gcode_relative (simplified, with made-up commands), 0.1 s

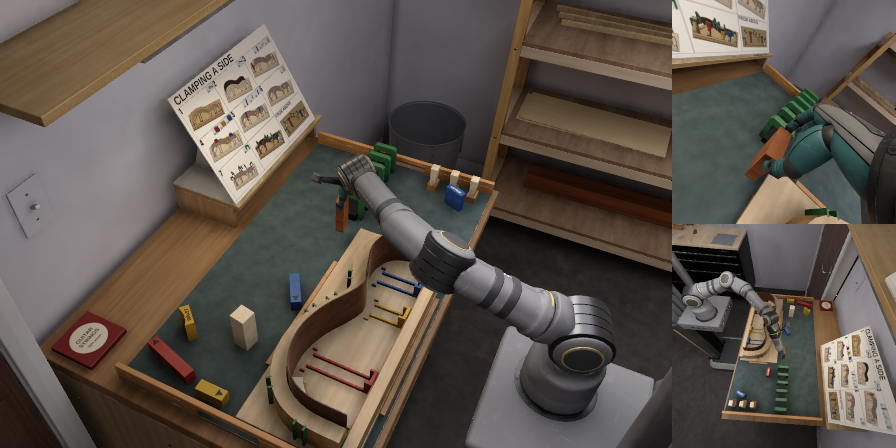R 621 -249 139, 23 4 -97, 16 -99 0, 26, tips 13 13 105, 14 65 105, 5 38 53. Base. Camera 158 732 1105, 32 -65 -69, -89 -45 1

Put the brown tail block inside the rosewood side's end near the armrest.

G91 G1 X-8.3 Y17.9 Z12.4 A0.0 B0.0 C3.1 S11.0
